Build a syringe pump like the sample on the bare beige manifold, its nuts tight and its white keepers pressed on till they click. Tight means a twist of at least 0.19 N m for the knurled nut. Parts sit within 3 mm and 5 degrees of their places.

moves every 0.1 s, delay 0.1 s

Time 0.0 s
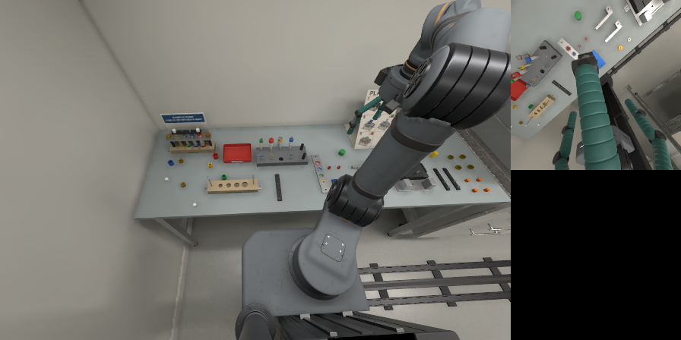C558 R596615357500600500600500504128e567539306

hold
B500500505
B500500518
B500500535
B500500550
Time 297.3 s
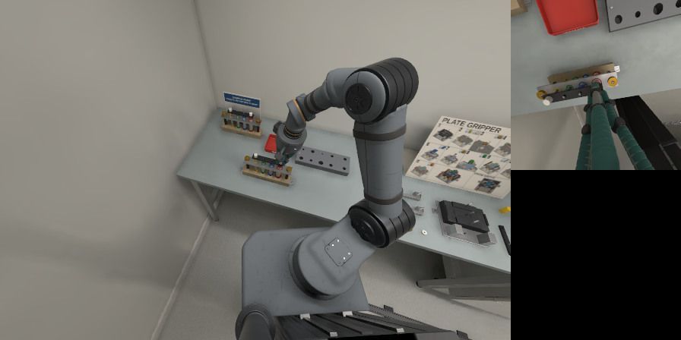C558 R530668367493599509598504522015e554552323

R499501500500500500509
R500500500
hold
hold
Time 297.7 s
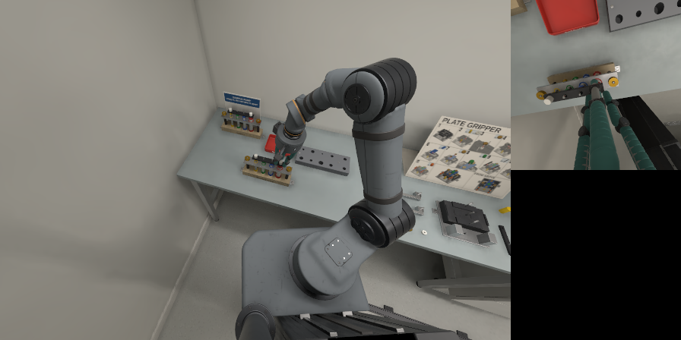C558 R530668367493599509598504522029e554552323

hold
hold
R500500500500500500506
hold
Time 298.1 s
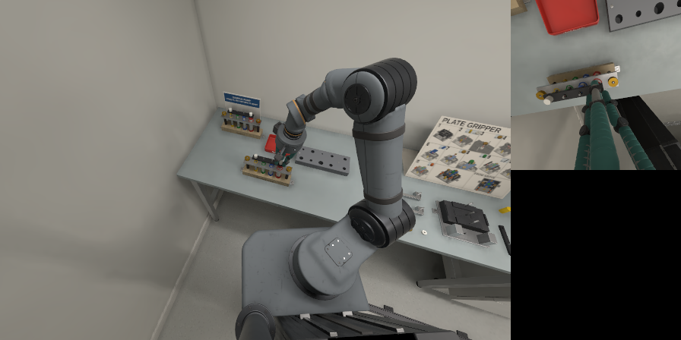C558 R530668367493599510598504522024e554552323

hold
R500493499
R500484498499500499540
R499475496498500498540
R496468495497500498540
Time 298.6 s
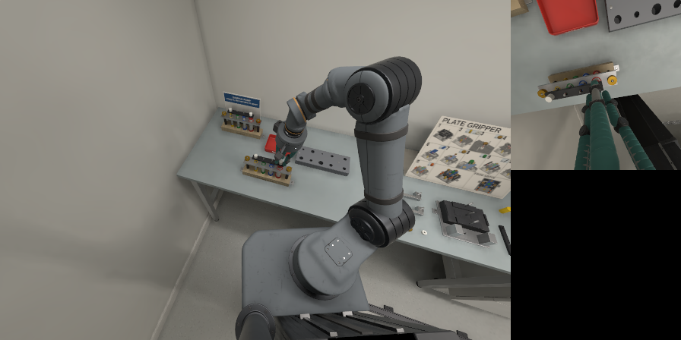C558 R530664367494599509598504521027e554551322

R493462493496500497540
R490460492496500497540
R489463492496500497540
R491469493496500497540
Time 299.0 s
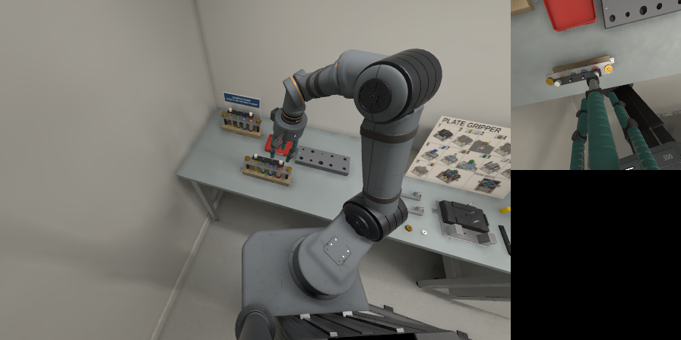C558 R526646363497600504598502521064e555544315

R493477495497500498540
R496485497498500499540
R498493499499500499540
R499498500499500500532
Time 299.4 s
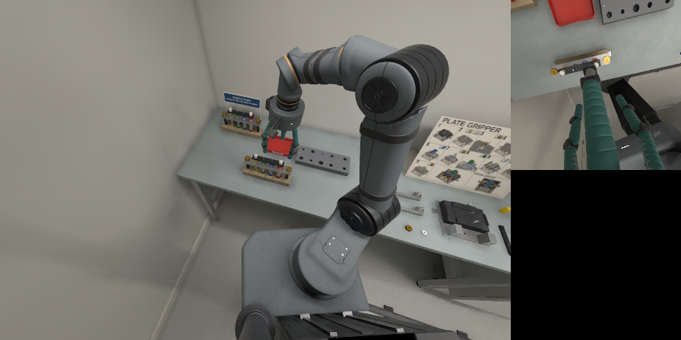C558 R524638362500600501598500521096e554543314

hold
hold
hold
hold
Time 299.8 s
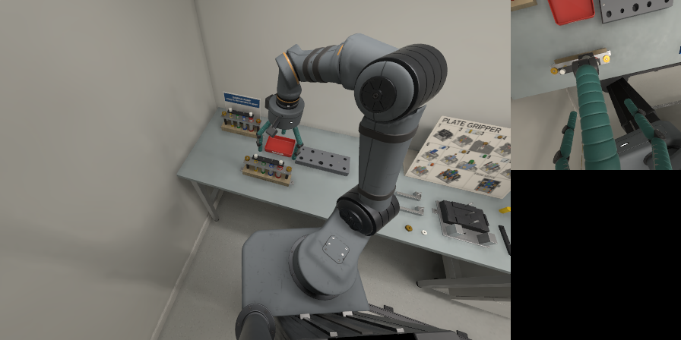C558 R524637362500600500598500521128e554543315

hold
hold
hold
hold
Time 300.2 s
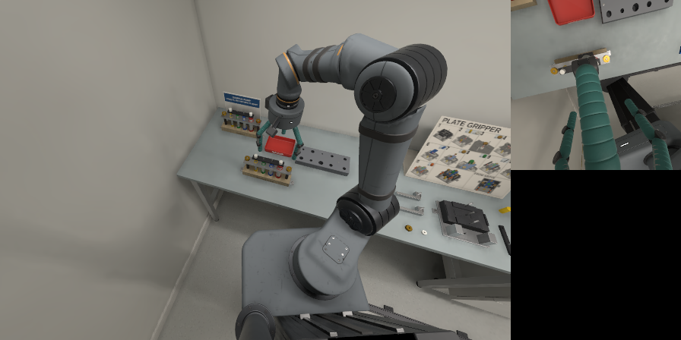C558 R524637362500600500598500521128e554543315

hold
hold
hold
hold
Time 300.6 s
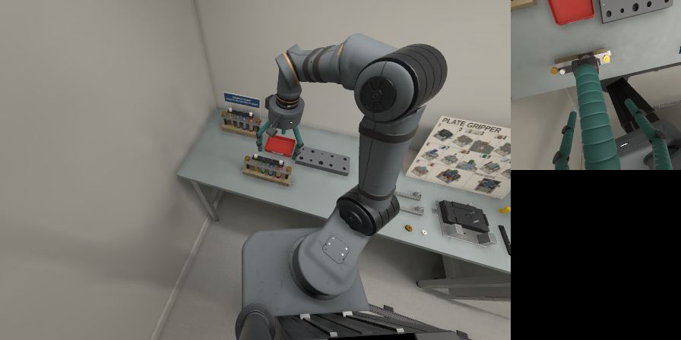C558 R524637362500600500598500521128e554543315

done
